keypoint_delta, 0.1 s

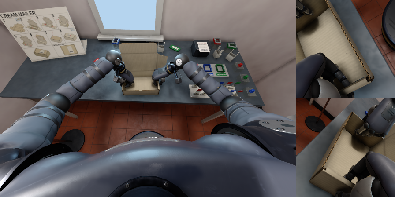R 60 584 383, -2 100 1, -100 -2 2, 2, tips 16 32 125, 18 52 125, 6 46 62, -10 43 56, -22 41 51. L -158 585 369, -45 89 -5, -88 -46 -10, 1, tips 15 -35 122, 16 -57 123, 7 -45 63, -10 -42 56, -22 -42 51. Base. Camera 1385, 0 90 43, 100 0 0

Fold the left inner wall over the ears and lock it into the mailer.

R502508500496500498505500498t504512497i501491497m500499501r500500500l501499501 L496505500506503501498498500t503484495i503516494m500500500r500498499l501501501
